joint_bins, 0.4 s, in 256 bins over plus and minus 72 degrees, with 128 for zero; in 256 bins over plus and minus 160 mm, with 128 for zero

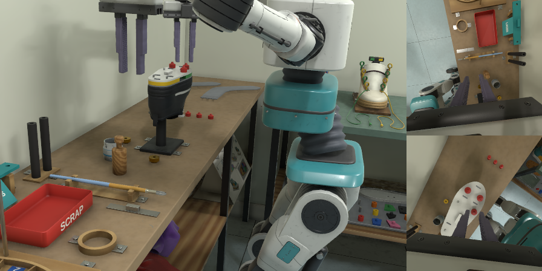R joints 119 17 -96 96 -62 90 143, 400 -28 262, 0 -1 -100, -91 -41 1, 29. L joints 130 67 -105 103 111 -108 -53, 396 363 296, 0 0 -100, 100 0 0, 30. Torso joints 345. Base. Camera -19 1282 485, 24 -91 -32, -96 -27 4

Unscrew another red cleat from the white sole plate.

126 128 127 130 126 125 129 59 128 128 128 128 128 128 128 60 128 128 128 128
